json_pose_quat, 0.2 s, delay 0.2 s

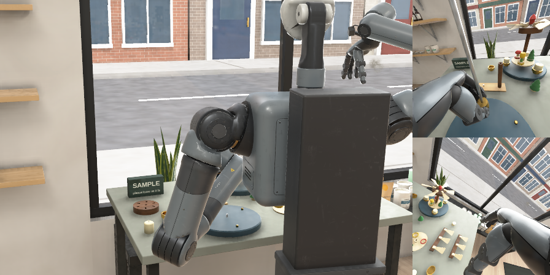R 492 -323 454, 0 0 -100, 100 0 0, 96, tips 17 -13 122, 29 106 123, 6 107 125, -18 107 121. L 478 129 95, 27 -39 -88, -82 -57 0, 18, tips 16 -27 123, 25 -61 124, 6 -62 124, -14 -43 56. Base. Camera -1097 447 670, 96 -17 -24, -17 -98 1
{"right": {"position": [0.492, -0.323, 0.454], "rotation": [0.000, -0.708, -0.706, 0.000], "gripper": 0.096, "thumb": [0.017, -0.013, 0.122], "index": [0.029, 0.106, 0.123], "middle": [0.006, 0.107, 0.125], "ring": [-0.018, 0.107, 0.121]}, "left": {"position": [0.478, 0.129, 0.095], "rotation": [0.114, 0.859, -0.449, 0.218], "gripper": 0.018, "thumb": [0.016, -0.027, 0.123], "index": [0.025, -0.061, 0.124], "middle": [0.006, -0.062, 0.124], "ring": [-0.014, -0.043, 0.056]}, "base": [0.000, 0.000, 0.000]}

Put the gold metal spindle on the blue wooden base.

{"left": {"position": [0.432, 0.111, 0.072], "rotation": [0.083, 0.909, -0.339, 0.227], "gripper": 0.004, "thumb": [0.019, -0.050, 0.115], "index": [0.024, -0.049, 0.120], "middle": [0.006, -0.050, 0.119], "ring": [-0.013, -0.043, 0.056]}}
